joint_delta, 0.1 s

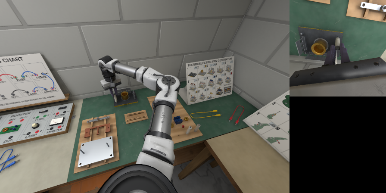R joints 31 97 -90 83 -83 91 24, 815 111 106, 0 0 -100, -47 88 0, 14. Torso joints 663. Base. Camera 252 -12 593, 72 -11 -69, -15 -99 0

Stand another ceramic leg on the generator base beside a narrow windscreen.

R499497498500498497500493
